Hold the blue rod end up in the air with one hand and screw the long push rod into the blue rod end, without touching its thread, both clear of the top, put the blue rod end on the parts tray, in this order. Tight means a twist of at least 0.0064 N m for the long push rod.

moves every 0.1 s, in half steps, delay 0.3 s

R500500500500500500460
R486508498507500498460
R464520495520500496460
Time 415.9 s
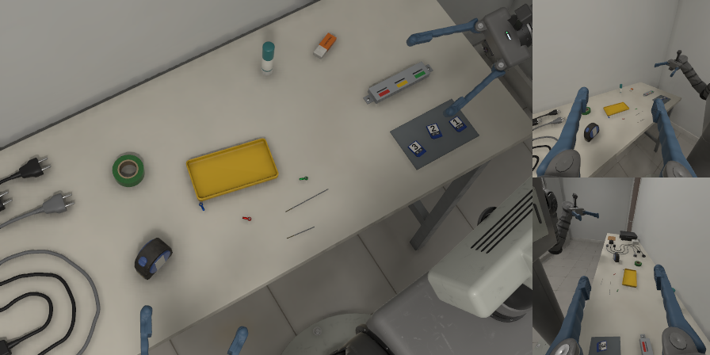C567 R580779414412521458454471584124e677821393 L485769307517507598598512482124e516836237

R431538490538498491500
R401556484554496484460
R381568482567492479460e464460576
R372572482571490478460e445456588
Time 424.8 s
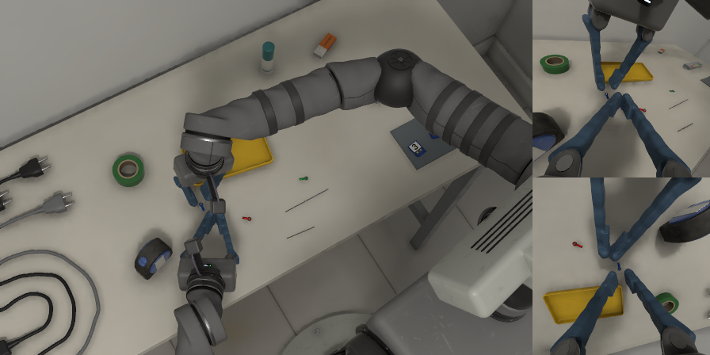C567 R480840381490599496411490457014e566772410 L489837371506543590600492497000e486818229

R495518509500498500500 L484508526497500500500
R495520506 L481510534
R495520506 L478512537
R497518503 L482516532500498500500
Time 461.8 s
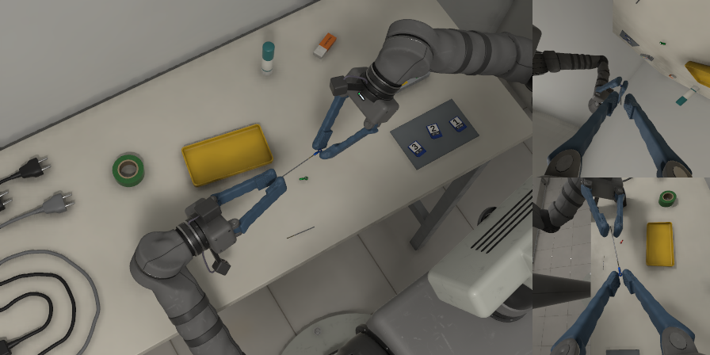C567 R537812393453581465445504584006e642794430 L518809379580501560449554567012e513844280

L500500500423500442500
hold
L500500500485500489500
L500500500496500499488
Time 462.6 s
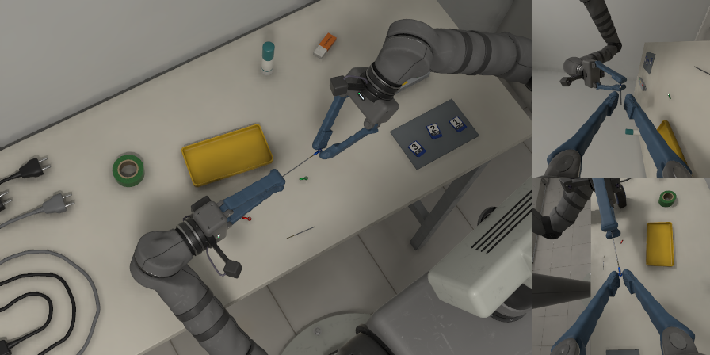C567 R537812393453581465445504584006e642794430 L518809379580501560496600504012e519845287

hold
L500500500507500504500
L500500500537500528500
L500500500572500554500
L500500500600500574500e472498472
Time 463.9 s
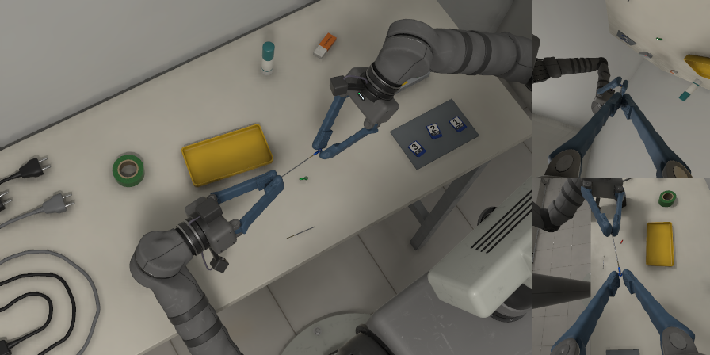C567 R537812393453581465445504584006e642794430 L518809379580501560444537574000e511844279

L500500500614502583500e476492481
L500500500614500583500e479492481
L500500500615500584500e481492483
L500500500615500584500e482492484
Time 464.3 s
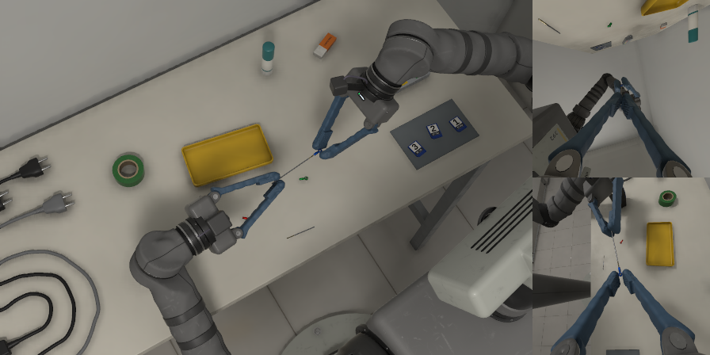C567 R537812393453581465445504584006e642794430 L518809379580501560447456572000e506843275

L500500500615500584500e482492484
L500500500614500586500e482492487
L500500500612500584500e484492488
L500500500612500584500e484492488
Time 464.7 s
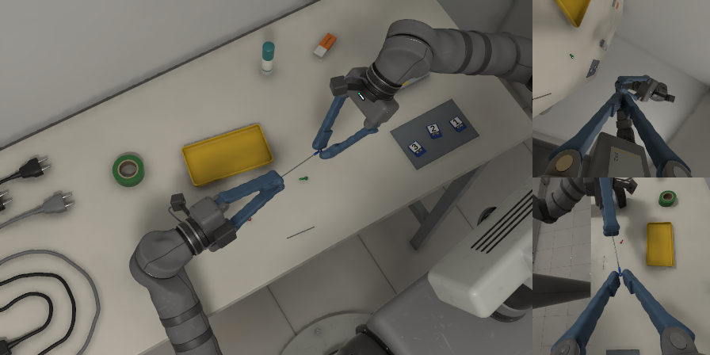C567 R537812393453581465445504584006e642794430 L518809379580501560490402515000e503841272

L500500500614502583500e485492489
L500500500615502584500e485494489
L500502500615502584500e485494492
L500500500614500586500e487494491
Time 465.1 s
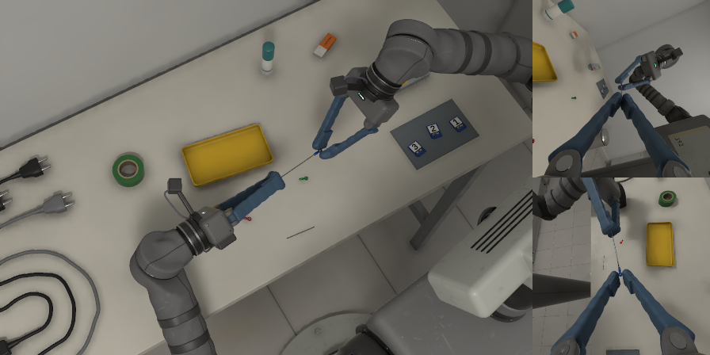C567 R537812393453581465445504584006e642794430 L518809379580501560532414459000e500840270

L500500500614500586500e488494492
L500500500614500586500e488494492
L500500500614502586500e488494495
L500500500612502584500e488494495
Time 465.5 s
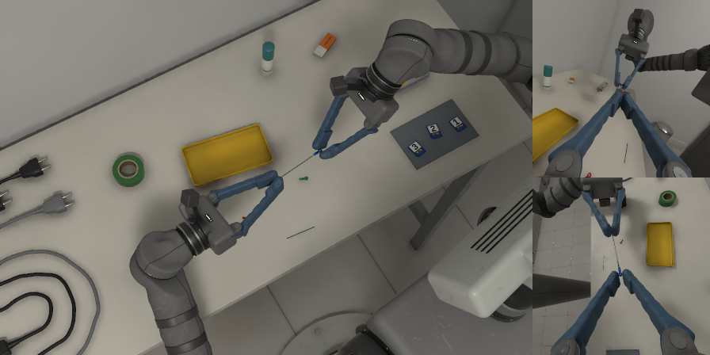C567 R537812393453581465445504584006e642794430 L518809379580500560560491420000e497839268

L500500500608502580500e490494496
L500500500577502555500
L500500500541500529500
L500500500513500509500
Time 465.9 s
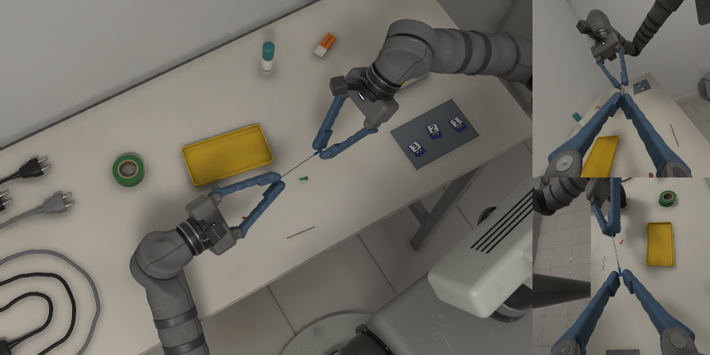C567 R537812393453581465445504584006e642794430 L518809379580501560544567441000e496838267

L500500500503500503500
hold
hold
L500500500500500500510
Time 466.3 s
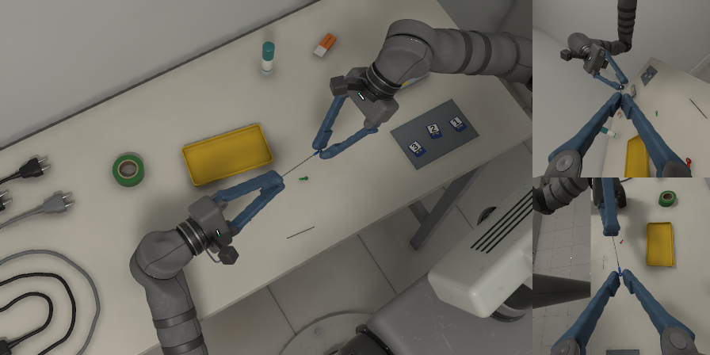C567 R537812393453581465445504584006e642794430 L518809379580500560524592468000e495838267

L500500500500500500506
hold
hold
hold
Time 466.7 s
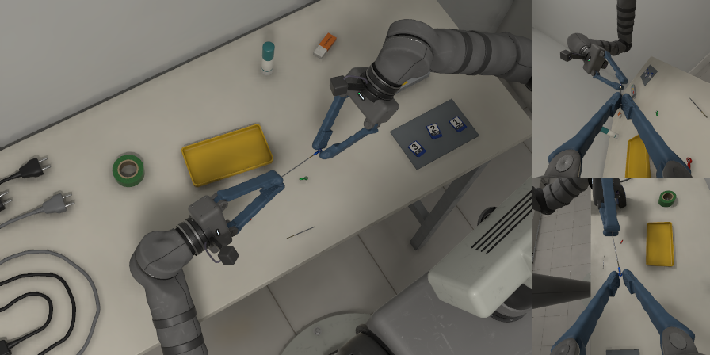C567 R537812393453581465445504584006e642794430 L518809379580501560523592468000e495838267

hold
L500500500481500485500
L500500500445500459500
L500500500411500434500e507504504
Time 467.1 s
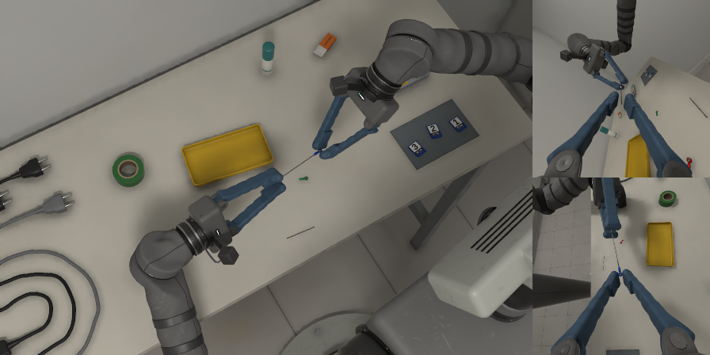C567 R537812393453581465445504584006e642794430 L518809379580501560523592468012e495838267

L500500500394500421500e510506507
L500500500386498417500e513506506
L500500500385498416500e513506506
L500500500385498416500e513506506
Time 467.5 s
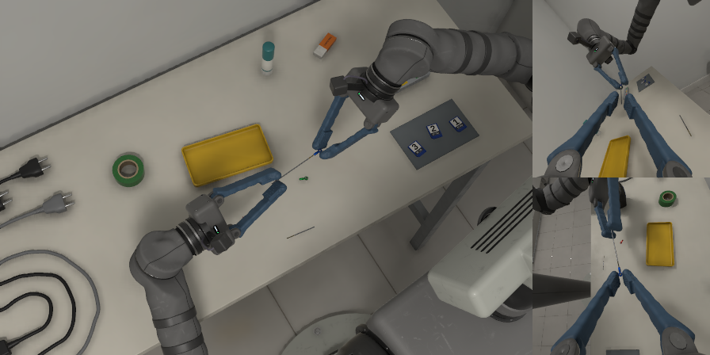C567 R537812393453581465445504584006e642794430 L518809379580500560543569441012e495838267

L500500500386500414500e513506506
L500500500388500416500e513506509
L500500500388500416500e515506508
L500500500386498417500e516508509
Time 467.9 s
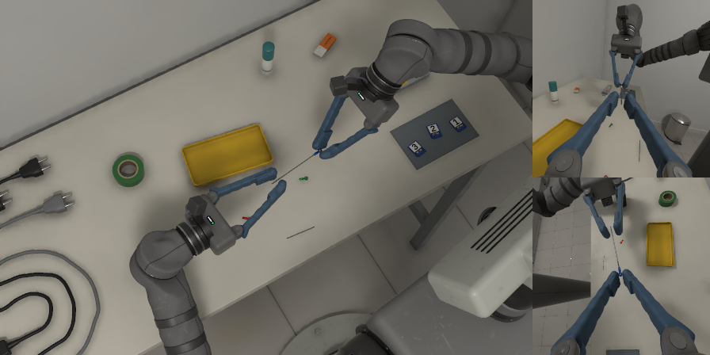C567 R537812393453581465445504584006e642794430 L518809379580501560560503420012e497839268

L500500500385498416500e516508509
L500500500385498416500e518508510
L500500500386500414500e516508512
L500500500386500414500e518508513
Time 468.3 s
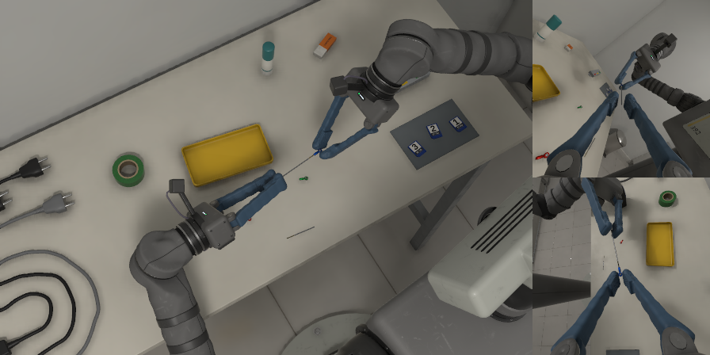C567 R537812393453581465445504584006e642794430 L518809379580501560538422451012e499840270

L500500500386500414500e518508513
L500500500386500417500e521508516
L500500500386500417500e521508516
L500500500386500417500e521508519
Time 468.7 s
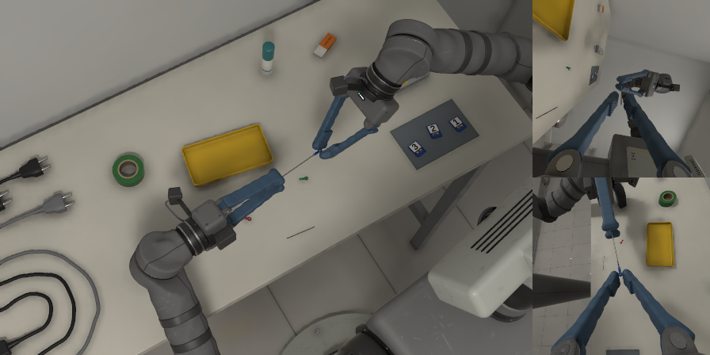C567 R537812393453581465445504584006e642794430 L518809379580500560490401514012e502841272

L500500500385500416500e524508519
L500500500385500416500e524508519
L500500500385500416500e524508521
L501500501386500417500e525506523
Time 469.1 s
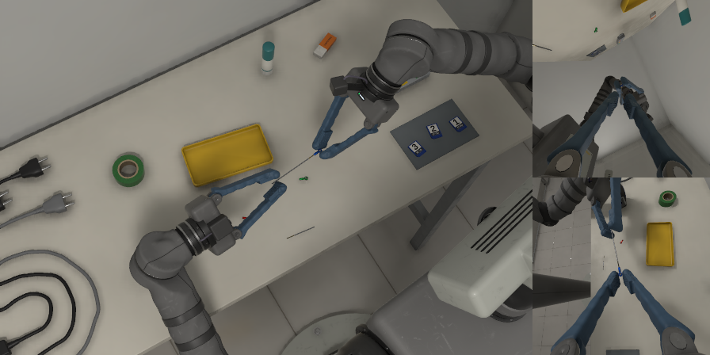C567 R537812393453581465445504584006e642794430 L518809379580500560450446567012e506842274

L501498501386498417500e527506524
L500500500386498417500e528506525
L500500500386500414500e530506527
L500500500386500414500e530504530
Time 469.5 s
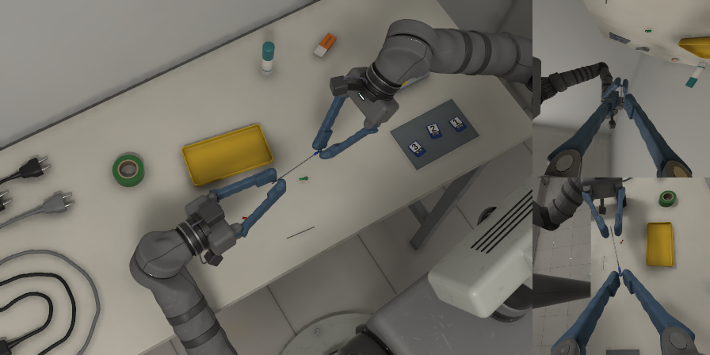C567 R537812393453581465445504584006e642794430 L518809379580501560442526577012e510844278

L500500500386500414500e529504531
L500500500406500432500
L500500500441500458500
hold
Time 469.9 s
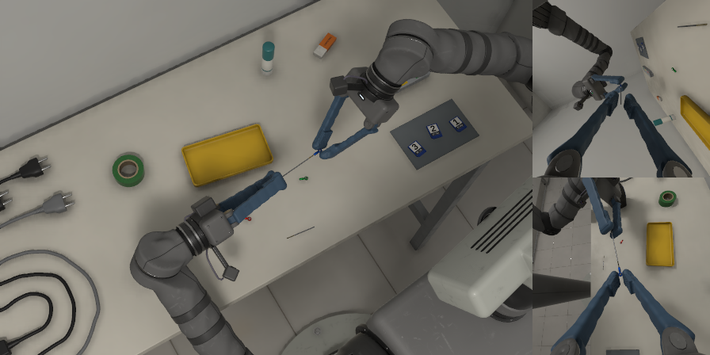C567 R537812393453581465445504584006e642794430 L518809379580500560472589537012e515845282

L500500500494500495500
L500500500499500499488
hold
L500500500500500500500
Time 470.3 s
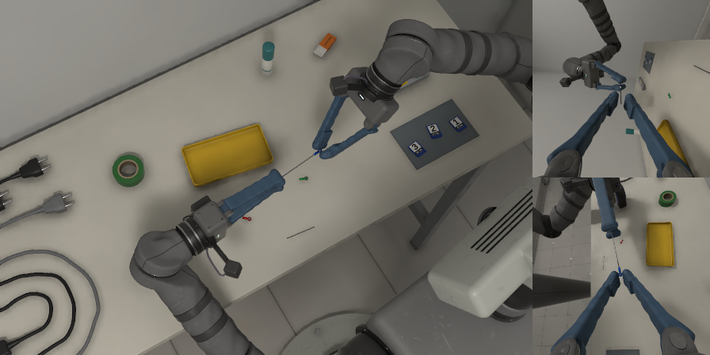C567 R537812393453581465445504584006e642794430 L518809379580501560496600504012e518845286

hold
hold
hold
L500500500521500516500
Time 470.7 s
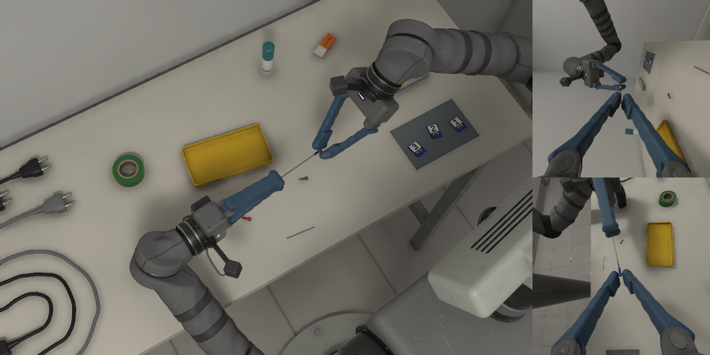C567 R537812393453581465445504584006e642794430 L518809379580501560496600504001e518845286

L500500500556500542500
L500500500589500566500e478498477
L500500500606502579500e473496473
L500500500612502582500e473496473
L500500500612502584500e470494473
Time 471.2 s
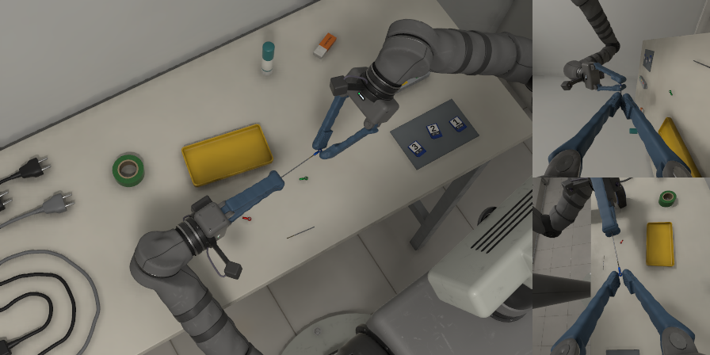C567 R537812393453581465445504584006e642794430 L518809379580501560488598515000e517845285

L500500500614500583500e472494472
L500500500614500586500e473494473
L500500500615500584500e473494476
L500500500614500586500e475492477
